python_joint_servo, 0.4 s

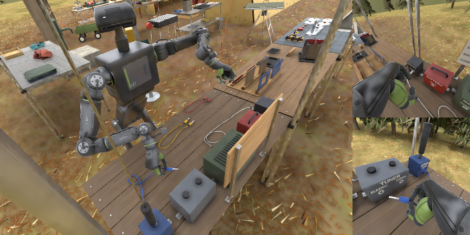R joints 25 39 -46 117 2 -93 117, 485 -214 75, 39 25 -88, 51 -86 -2, 0, tips 17 37 106, 19 54 108, 7 45 63, -10 42 56, -22 41 51. L joints 100 78 -97 132 48 -85 126, 457 336 269, 40 -24 -88, -51 -86 0, 10, tips 17 -29 106, 17 -65 108, 6 -44 74, -10 -40 66, -22 -40 59. Torso joints 442. Base. Camera 923 -476 827, -58 49 -65, 71 69 -11
right.servo_j([0.434, 0.675, -0.807, 2.049, 0.036, -1.619, 2.037])
right.gripper.move(0.000)
right.move_thumb(0.017, 0.037, 0.106)
right.move_index(0.019, 0.054, 0.108)
right.move_middle(0.007, 0.045, 0.063)
right.move_ring(-0.010, 0.042, 0.056)
right.move_little(-0.022, 0.041, 0.051)
left.servo_j([1.743, 1.357, -1.697, 2.308, 0.844, -1.475, 2.192])
left.gripper.move(0.010)
left.move_thumb(0.017, -0.029, 0.106)
left.move_index(0.017, -0.065, 0.108)
left.move_middle(0.006, -0.044, 0.074)
left.move_ring(-0.010, -0.040, 0.066)
left.move_little(-0.022, -0.040, 0.059)
torso.move(0.442)
base.move(0.000, 0.000, 0.000)

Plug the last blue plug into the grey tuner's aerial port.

right.servo_j([0.373, 0.609, -0.706, 2.047, 0.046, -1.839, 2.218])
right.move_thumb(0.018, 0.041, 0.104)
right.move_index(0.020, 0.049, 0.105)
right.move_ring(-0.010, 0.043, 0.056)
right.move_little(-0.021, 0.041, 0.051)
left.servo_j([1.742, 1.357, -1.698, 2.308, 0.843, -1.474, 2.193])
left.gripper.move(0.011)
left.move_thumb(0.017, -0.028, 0.107)
left.move_middle(0.006, -0.044, 0.075)
left.move_little(-0.021, -0.039, 0.058)
